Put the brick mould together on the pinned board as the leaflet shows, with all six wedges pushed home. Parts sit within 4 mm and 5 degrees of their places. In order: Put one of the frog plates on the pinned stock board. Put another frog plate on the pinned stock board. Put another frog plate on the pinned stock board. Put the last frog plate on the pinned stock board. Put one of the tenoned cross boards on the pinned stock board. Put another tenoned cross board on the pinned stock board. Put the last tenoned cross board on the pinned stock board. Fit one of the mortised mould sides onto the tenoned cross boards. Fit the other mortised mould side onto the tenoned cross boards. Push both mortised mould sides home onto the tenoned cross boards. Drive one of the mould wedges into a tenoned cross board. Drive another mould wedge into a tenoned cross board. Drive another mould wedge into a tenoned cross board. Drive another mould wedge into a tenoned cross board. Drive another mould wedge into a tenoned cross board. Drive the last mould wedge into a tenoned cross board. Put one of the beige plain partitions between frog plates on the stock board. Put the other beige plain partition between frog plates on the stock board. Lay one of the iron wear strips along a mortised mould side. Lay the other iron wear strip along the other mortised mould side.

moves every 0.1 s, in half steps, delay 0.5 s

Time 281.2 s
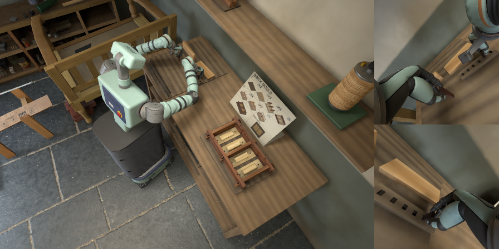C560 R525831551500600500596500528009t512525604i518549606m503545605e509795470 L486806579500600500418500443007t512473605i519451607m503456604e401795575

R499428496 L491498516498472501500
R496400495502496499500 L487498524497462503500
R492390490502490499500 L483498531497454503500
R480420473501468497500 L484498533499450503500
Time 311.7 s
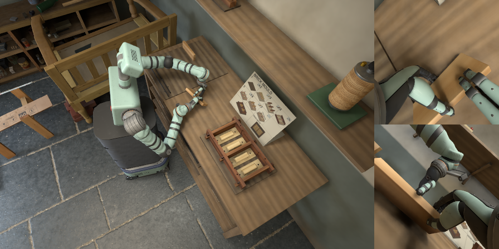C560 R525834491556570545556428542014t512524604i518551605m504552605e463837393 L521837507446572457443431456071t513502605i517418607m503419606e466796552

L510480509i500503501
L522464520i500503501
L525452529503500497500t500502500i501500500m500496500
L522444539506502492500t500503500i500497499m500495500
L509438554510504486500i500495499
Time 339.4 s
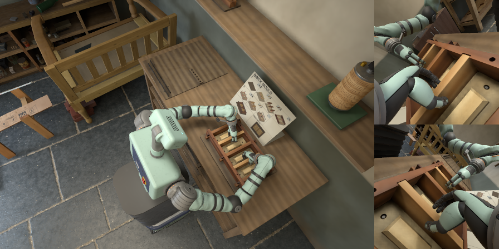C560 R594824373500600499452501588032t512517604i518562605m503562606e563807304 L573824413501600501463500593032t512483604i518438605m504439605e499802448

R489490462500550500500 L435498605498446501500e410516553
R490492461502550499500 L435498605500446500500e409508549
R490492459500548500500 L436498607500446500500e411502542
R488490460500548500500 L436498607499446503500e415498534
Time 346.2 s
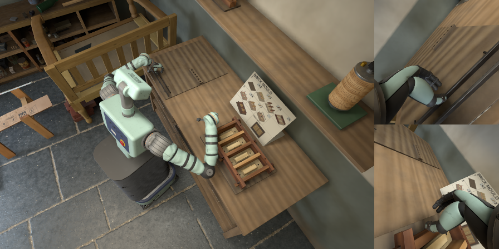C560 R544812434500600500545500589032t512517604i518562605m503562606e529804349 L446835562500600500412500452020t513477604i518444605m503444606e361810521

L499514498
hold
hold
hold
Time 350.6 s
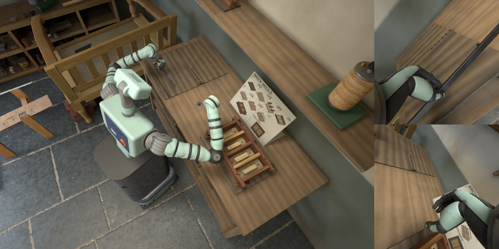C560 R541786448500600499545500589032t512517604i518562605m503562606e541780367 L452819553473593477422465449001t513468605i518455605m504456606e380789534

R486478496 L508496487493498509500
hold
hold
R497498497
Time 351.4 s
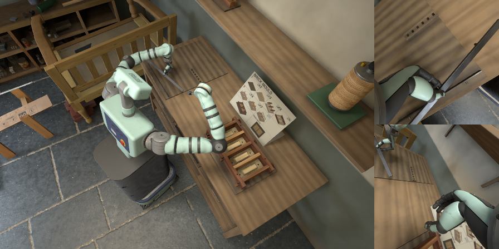C560 R530767448500600500545500589032t512517604i518562605m503562606e542764370 L460818543448571452445429456000t513468605i518455606m504456606e398780535

B500494499
B500487497
B500479495
B500472493
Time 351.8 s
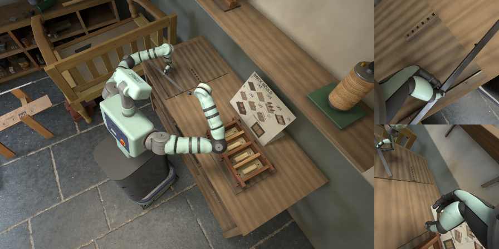C560 R530767448500600500545500589032t512517604i518562605m503562606e542764370 L460818543448571452445429456000t513468605i518454606m504456606e398780535

B500466491
B500459490
B500454489
B500449488
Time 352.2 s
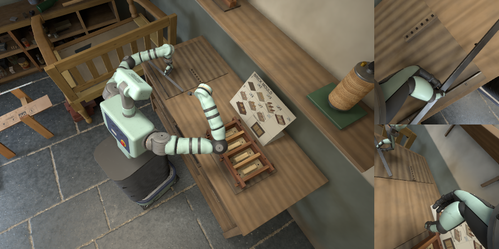C560 R532767445500600500546500589032t512517604i518562605m503562606e545764364 L462818540448571452444429456000t513468605i518454606m504456606e403780531

B500444486
B500440485
B500436485
B499433484
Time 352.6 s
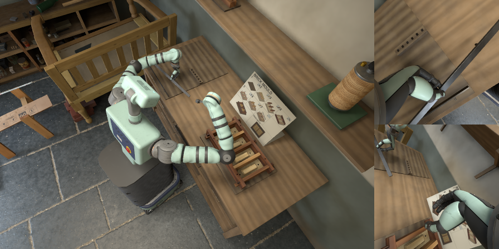C560 R545767430500600500548500588032t512517604i518562605m503562606e556764347 L478818526446571454443429458000t513468605i518454606m504456606e419780518

B499431483
B500430483
B500429483
B499429483
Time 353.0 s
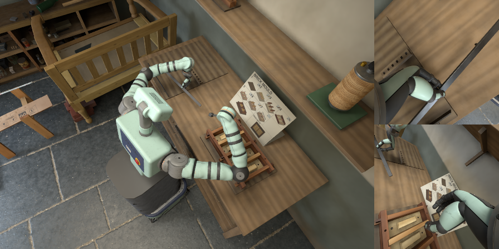C560 R563767405500600500552500586032t512517604i518562605m503562606e571764322 L500818505444571456441429460000t513468605i518454606m504456606e442780499

B499430483
Lt499490497i499507497m500506497 B500431483
B500433483
B499436484
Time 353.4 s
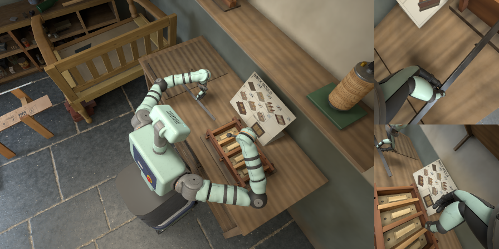C560 R583767374500600500556500583032t512517604i518562605m503562606e587764291 L526818477442571459439429463000t513468605i518454606m504456606e467780474

B499440486
B500444487
B500449487
B500454489
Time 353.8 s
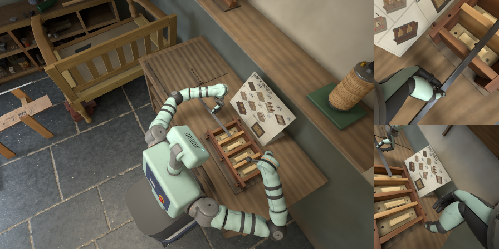C560 R603767342500600500560500580032t512517604i518562605m503562606e602764259 L551818448440571462438429467000t513468605i518454606m503456606e491780448

B500460490
B500466492
B500473493
B500480495
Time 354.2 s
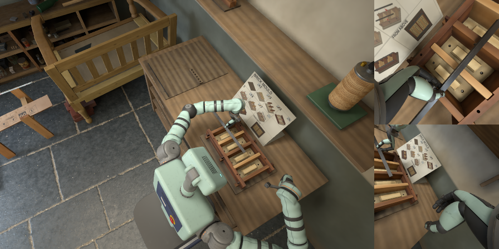C560 R617767314500600500564500577032t512517604i518562605m503562606e612764232 L570818422439571465436429469000t513468605i518454605m503456606e510780426

B500486497
hold
hold
hold
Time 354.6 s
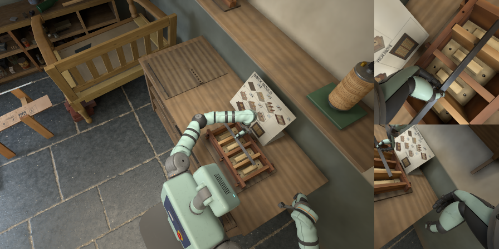C560 R626767296500600500566500575032t512517604i518562605m503562606e618764216 L582818405437571467435429471000t513468605i518454605m503456606e521780412

R496496501
hold
hold
L498498501497500499500
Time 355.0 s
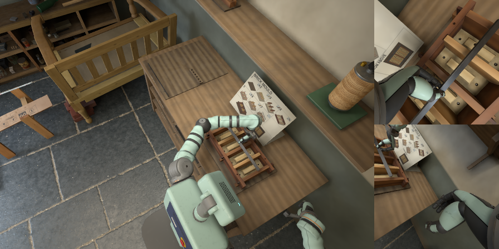C560 R629767290500600500567500575032t512517604i518562605m503562606e620764212 L585818400437571467435429472000t513468605i518454605m503456606e524780409

L498504505495502498500
hold
hold
hold
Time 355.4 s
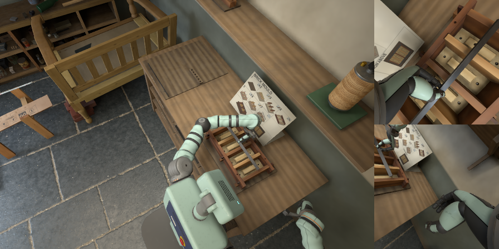C560 R628767291500600500567500575032t512517604i518562605m503562606e620764212 L585818401437571467435429472000t513468605i518454605m503456606e524780409

hold
hold
hold
L497502499
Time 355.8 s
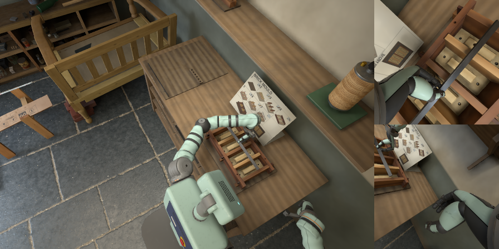C560 R628767291500600500567500575032t512517604i518562605m503562606e620764212 L585819401438571466434429474000t513468605i518454605m503456606e523781409

L499508496
L499510496
L499508496500502500500
L499508496
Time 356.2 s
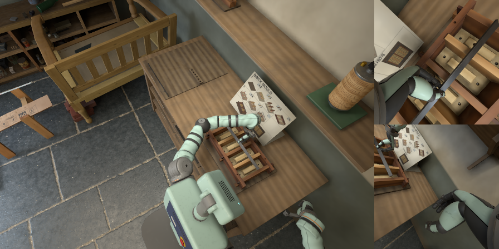C560 R628767291500600500567500575032t512517604i518562605m503562606e620764212 L585819401438571466434429474000t513468605i518454605m503456606e523781409

L499508498
L497504499
hold
hold
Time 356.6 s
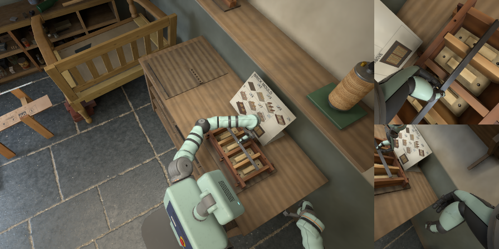C560 R628767291500600500567500575032t512517604i518562605m503562606e620764212 L585822401438570466434429474000t513468605i518454605m503456606e523783408

L497498499t499493497i499505498m501505497
Lt500498499i500502499m500502499
Lt500501500i500499500m500499500
Lt500501500i500498500m500498500
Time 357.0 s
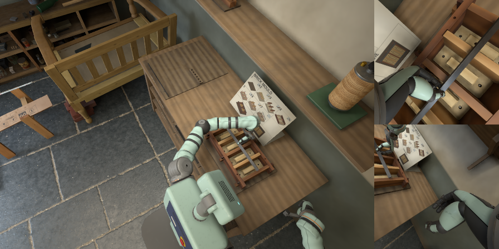C560 R628767291500600500567500575032t512517604i518562605m503562606e620764212 L585824401437570467434429475000t513468605i518455605m503456606e523784408

Lt500502500i500498500m500498500
Lt500502500i500498500m500498500
Lt500505500i500495500m500494499
Lt500510500i500489499m500487499
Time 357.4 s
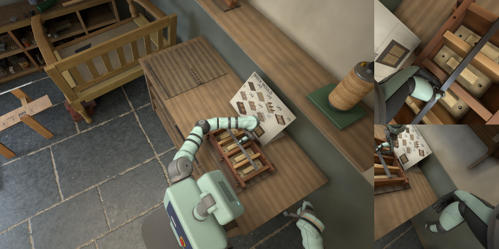C560 R628767291500600500567500575032t512517604i518562605m503562606e620764212 L585824401437570466434429475001t513469605i518454605m503456606e523784408

Lt500514500i500483498m500480498
Lt500513500i499481498m501482498
Li500490500m501492500
Li500498501m500499501
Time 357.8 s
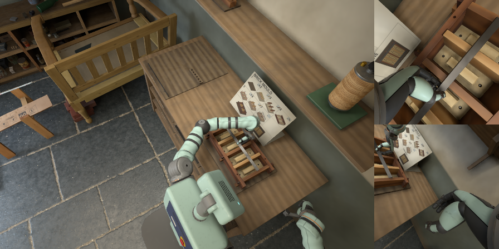C560 R628767291500600500567500575032t512517604i518562605m503562606e620764212 L585824401437570466434429475007t513471605i518450606m503452606e523784408

Li500504501m500503501
hold
hold
hold
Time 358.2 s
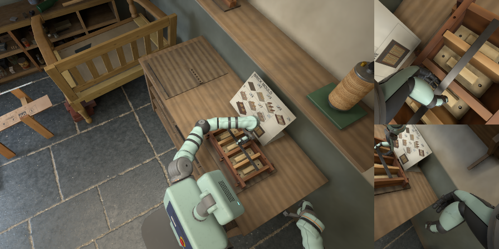C560 R628767291500600500567500575032t512517604i518562605m503562606e620764212 L585824401437570467434429475039t513484605i518432604m503432604e523784408

L497496497508498487500t500495500i500505500m500505500
L497496497515496471500
L494494496522496460500t500498500i500501500m500501500
L492494496526494455500t500494499i500503500m500502500e440538511
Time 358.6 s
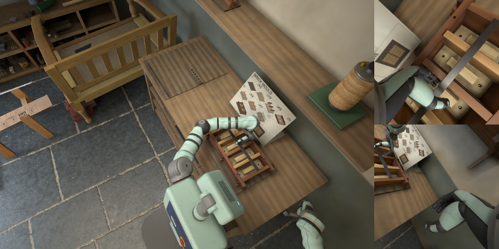C560 R628767291500600500567500575032t512517604i518562605m503562606e620764212 L585824401437570467434429475040t513487605i518434605m503434605e523784408

L492496496528492454500t500499500i500501500m500501500
L494498496526492455500t500495499i500504499m500503499
L496496495524494460500t500501500i500501500m500501500
L496498495520496466500
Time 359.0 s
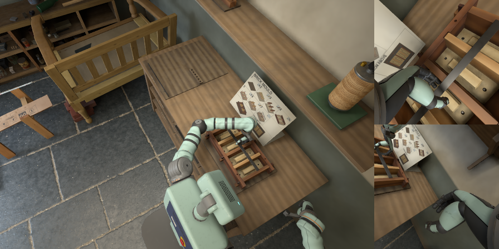C560 R628767291500600500567500575032t512517604i518562605m503562606e620764212 L585824400453584474423446466032t513483605i518438605m504438605e515787411

L494498496516498473500
L495498498512498481500i500499500
L497498499505498490500
L499498498
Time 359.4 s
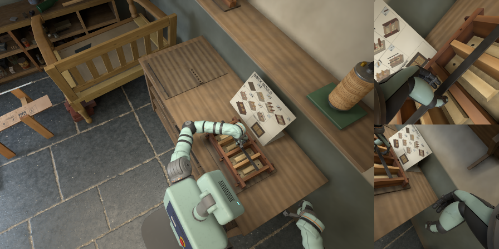C560 R628767291500600500567500575032t512517604i518562605m503562606e620764212 L585824400485598491413482454027t513480604i518441605m504440605e501795412

hold
hold
hold
Lt500495500i500504500m500505500
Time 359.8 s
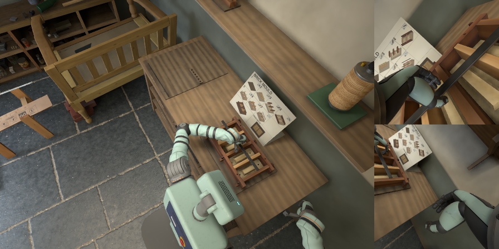C560 R628767291500600500567500575032t512517604i518562605m503562606e620764212 L585824400500600500412500452030t513482604i518440605m504440605e495799411

hold
Li500504500m500505500
Lt500496500i500504500m500505500
Lt500496500i500504500m500505500
Li500504500m500505500
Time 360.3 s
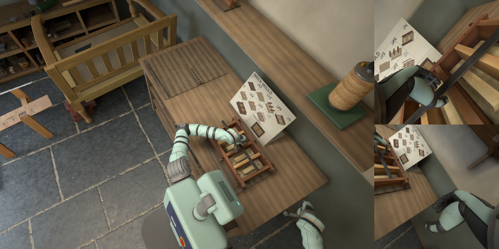C560 R628767291500600500567500575032t512517604i518562605m503562606e620764212 L585825400500600499412500452029t513481604i518440605m504440605e496799411

Lt500501500i500505500
Li500505500m500500499
Li500503500m500500499
Lt500494499i500501499m500502499
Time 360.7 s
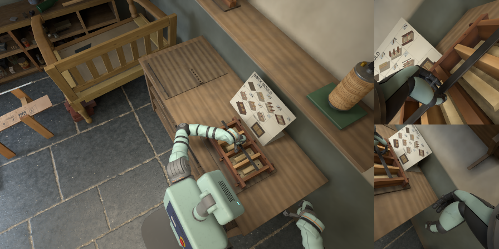C560 R628767291500600500567500575032t512517604i518562605m503562606e620764212 L585825400500600499412500452018t513476604i517445605m504447605e496799411

Lt501489497i500503498m500504499
Lt501486497i500505498m500505499
Lt501488497
hold
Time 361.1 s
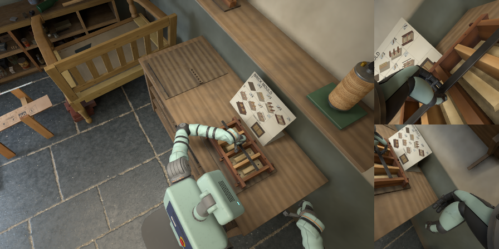C560 R628767291500600500567500575032t512517604i518562605m503562606e620764212 L585825400500600499412500452017t513478605i518449606m504448605e496799411

Lm500505498
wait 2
L497482499
L502468499
L525470504e535498496
L552478509
L572486513502502499500
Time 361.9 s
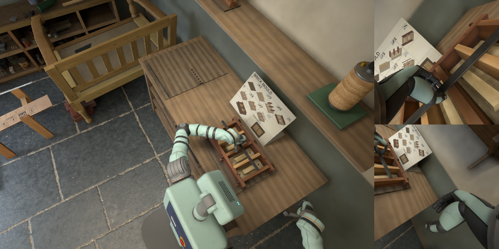C560 R628767291500600500567500575032t512517604i518562605m503562606e620764212 L585825400500600499412500452014t513475604i518448605m503448605e496799411

L579492514
L568494512
L548496509
L522496503501502497500
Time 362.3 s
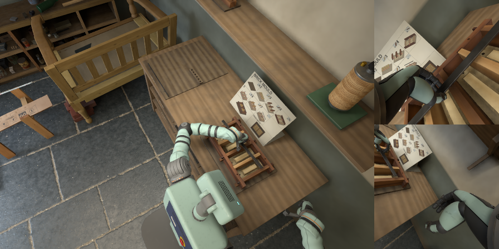C560 R628767291500600500567500575032t512517604i518562605m503562606e620764212 L591820401500600499412499452014t513475604i518448605m503449605e502798410

L506494500
hold
L497494499
hold
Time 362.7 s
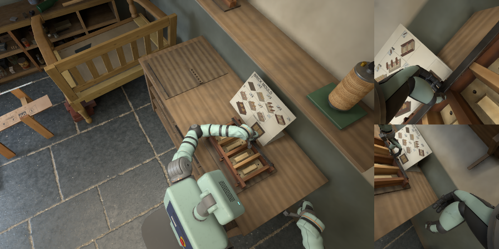C560 R629767291500600500567500575032t512517604i518562605m503562606e620764212 L606820405499600500412499453014t513475604i518448605m503449605e516798407

hold
hold
hold
hold
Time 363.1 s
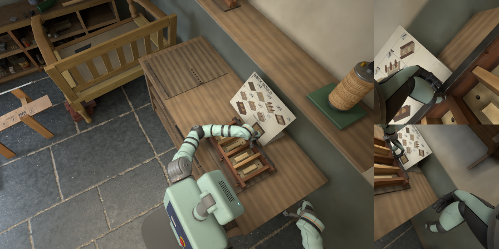C560 R628767291500600500567500575032t512517604i518562605m503562606e620764212 L607820405500600500411500454014t513475604i518448605m503449605e516798407

hold
L496494499
hold
hold
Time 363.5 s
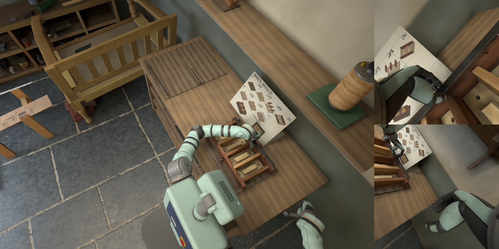C560 R628767291500600500567500575032t512517604i518562605m503562606e620764212 L607820405500600500411500454014t513475604i518448605m503449605e516798407

Lt499490497m501506497
hold
L499498498
L499502498501504497500
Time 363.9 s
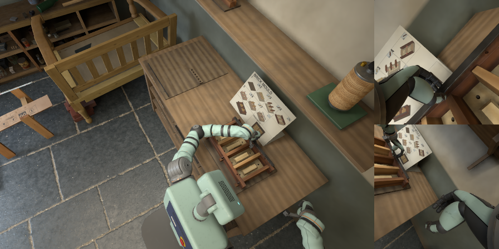C560 R628767291500600500567500575032t512517604i518562605m503562606e620764212 L607820405500600500411500454014t513475604i518448605m503449605e516798407

L497504499504506494500
L496504499504506494500
L497502499502504495500
L502498499
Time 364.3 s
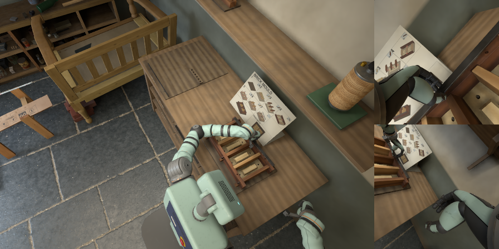C560 R628767291500600500567500575032t512517604i518562605m503562606e620764212 L607820405500600500411500454014t513475604i518448605m504449605e516798407

L504496501
L504496501
hold
hold
